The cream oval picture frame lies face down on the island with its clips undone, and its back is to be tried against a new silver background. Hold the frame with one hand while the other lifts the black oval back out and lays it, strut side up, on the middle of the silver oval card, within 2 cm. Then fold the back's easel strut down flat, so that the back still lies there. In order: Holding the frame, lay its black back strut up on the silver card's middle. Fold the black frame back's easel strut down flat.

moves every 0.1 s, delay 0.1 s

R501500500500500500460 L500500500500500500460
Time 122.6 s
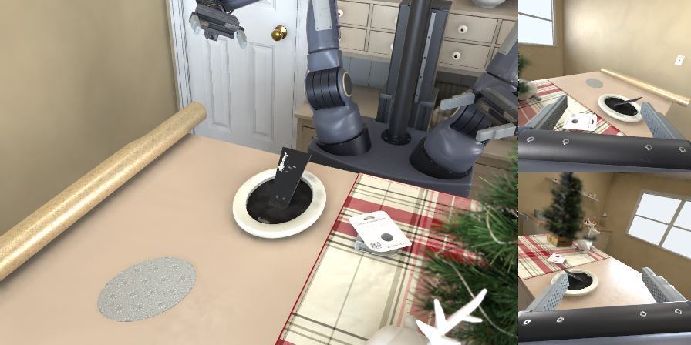C535 R477605540520507402410462479110e539580612 L598619462404507472472495596110e676577543

R506504495501499503460 L494503501500501498460
R513509487502498507460 L484508502500502495460
R522516478504498511500 L473514502501504493500
R528521472505497514460 L464519503501505490460
R532523469506496516460 L460521504501505489460
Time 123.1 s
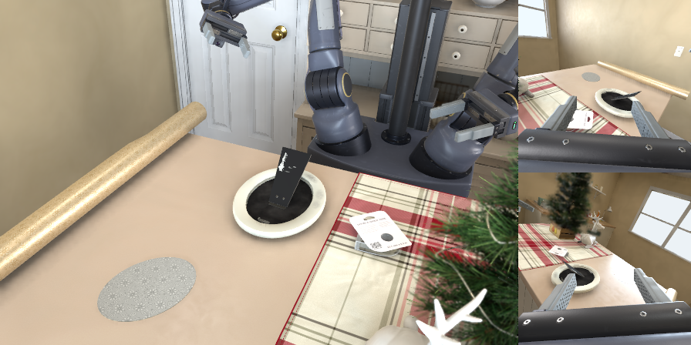C535 R485612531521515403417450474072e543581614 L587625463404517477476497597068e675575536

R532523469506496516464 L459521505501505489460
R532524469506496516500 L458521505501505488461
R532524469506496517500 L458522505501506488500
R530523470506496517500 L459522505501506488500
R527523471506496516500 L461523505501506487500
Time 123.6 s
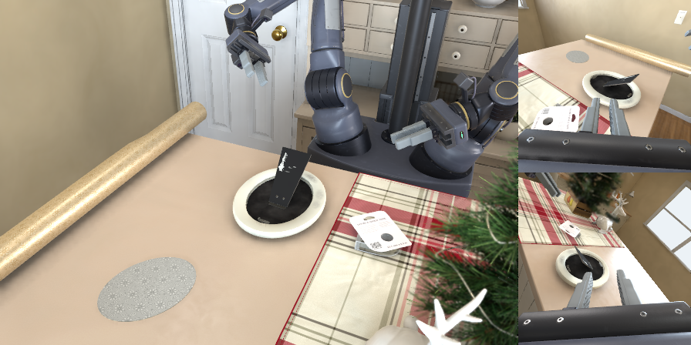C535 R502624514521533408439431461036e546582617 L565637466409538487486500599014e668573517

R524523473505496515500 L462524505501506487500
R522523474505496516500 L462525504501506486500
R520524473505496516500 L465526504501505488500
R520528470505496514500 L466528503501505490500
R517528471505497512500 L471528502500504491500
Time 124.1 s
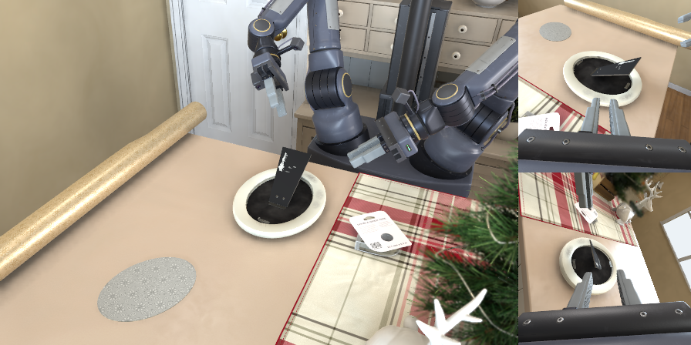C535 R513638499516547413463421450036e539579612 L545651469419559498497500600014e651573499

R510524477504498510500 L480523502500503493500
R506516486502499507500 L489515502500502496500
R503506495
hold
R501498502500500500500 L502499501500500500500
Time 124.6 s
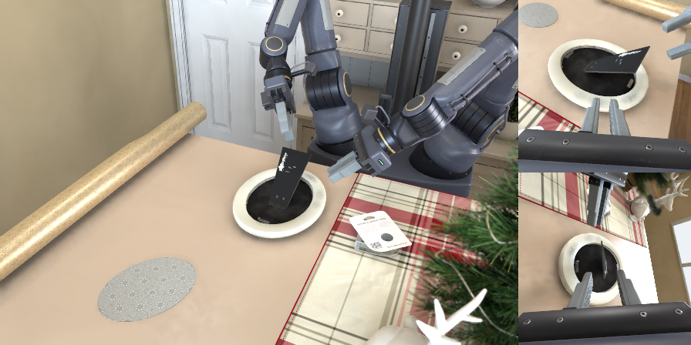C535 R516645491513552416472420447036e533577605 L539658469423564500500500600014e642574494

R501499501
L500499501
R501503495 L495504502
R503508486 L488512502
R504513479 L486516501
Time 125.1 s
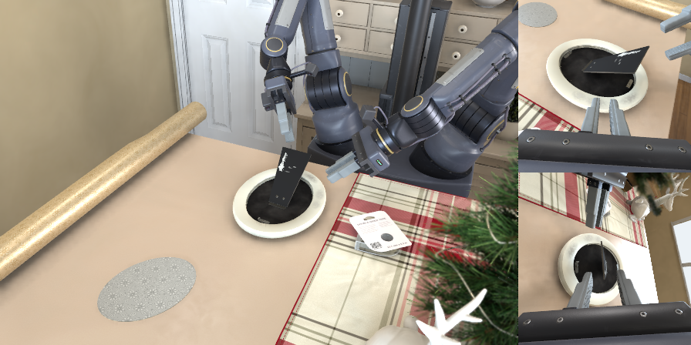C535 R516647489513552416472420446036e530576602 L536661469423564500500500600014e639575492

R505515476 L489514501
R505514477 L495512501
R504512481 L499510501
R503507488 L501507501
R502502495
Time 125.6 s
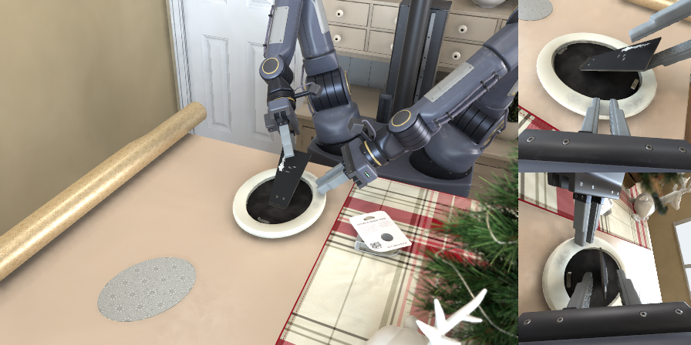C535 R518654477513553416472420446036e523573586 L533667469423564500500500600014e636579485

hold
hold
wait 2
R501499501
R502498501
hold
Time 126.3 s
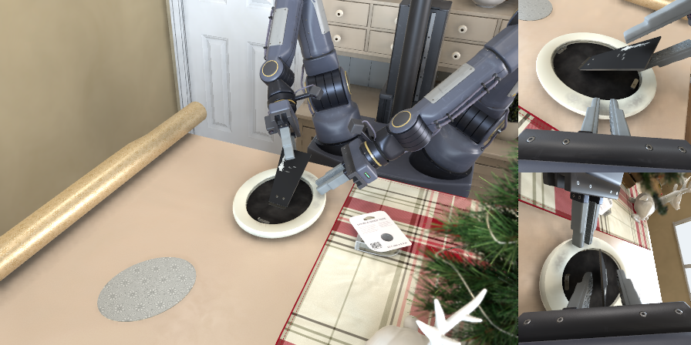C535 R518654477513552416472420446036e523573585 L533667469423564500500500600014e636579485

hold
R501499501500500500464
hold
hold
hold
hold
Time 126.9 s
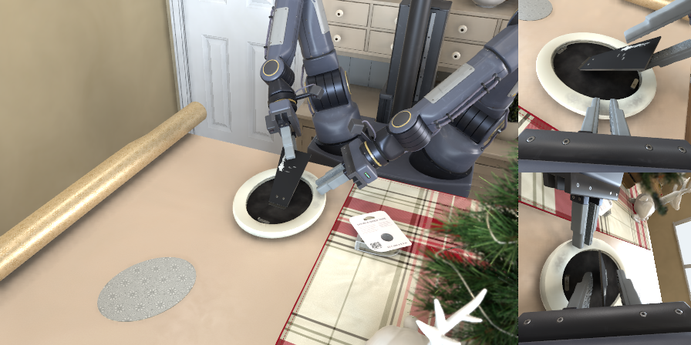C535 R518654477513552416472420446036e523573586 L533667469423564500500500600014e636579485

hold
hold
hold
hold
R501496501
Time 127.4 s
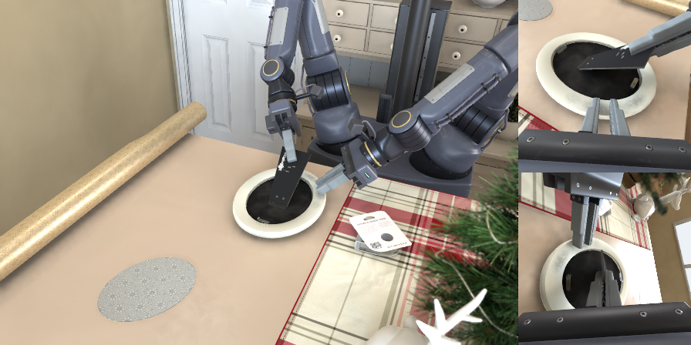C535 R518654477513552416472420446002e523573586 L533667469423564500500500600014e636579485

R501490501
R500485501
R499482500
R496478499
R494473499
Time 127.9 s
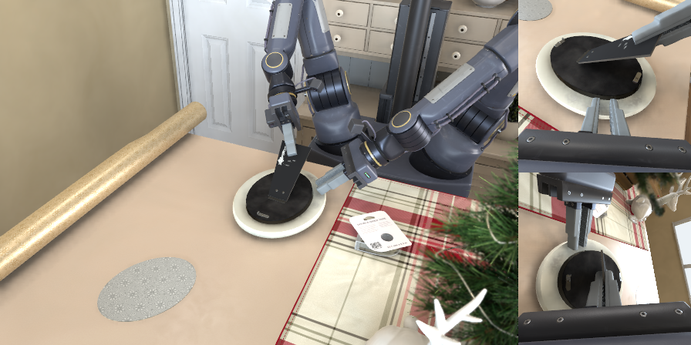C535 R518648477513552416472420446002e524574591 L533667469423564500500500600014e636579485

R496479499
R498490500
hold
hold
R500499499 L502499501500500500540
